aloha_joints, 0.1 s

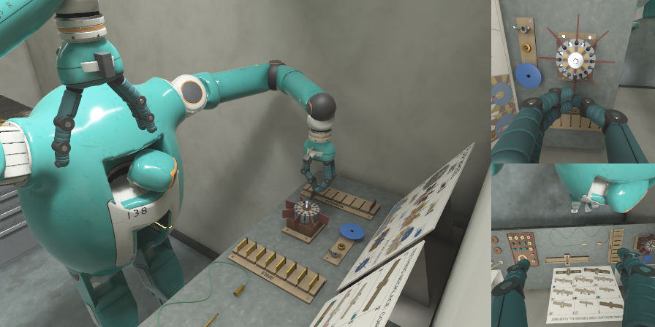R joints 119 63 -45 114 135 -115 5, 270 -140 436, 0 1 -100, 0 100 1, 126, tips 0 -75 146, 12 74 147, -12 74 147. L joints 42 89 -30 117 -91 87 -142, 384 385 117, 3 0 -100, -100 2 -3, 0, tips 0 6 144, 12 -6 146, -12 -7 146. Torso joints 473. Base. Camera 742 -399 660, -54 69 -48, 79 61 -2
[0.738, 1.559, -0.531, 2.041, -1.582, 1.522, -2.470, 0.00, 0.000, 0.006, 0.144, 0.012, -0.006, 0.146, -0.012, -0.007, 0.146, 2.070, 1.102, -0.782, 1.989, 2.348, -2.007, 0.081, 1.00, 0.000, -0.075, 0.146, 0.012, 0.074, 0.147, -0.012, 0.074, 0.147, 0.473, 0.000, 0.000, 0.000]

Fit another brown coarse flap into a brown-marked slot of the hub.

[0.729, 1.555, -0.536, 2.045, -1.592, 1.512, -2.485, 0.00, 0.000, -0.022, 0.125, 0.012, 0.019, 0.132, -0.012, 0.017, 0.132, 2.070, 1.102, -0.782, 1.990, 2.348, -2.007, 0.081, 1.00, 0.000, -0.075, 0.146, 0.012, 0.074, 0.147, -0.012, 0.074, 0.147, 0.473, 0.000, 0.000, 0.000]
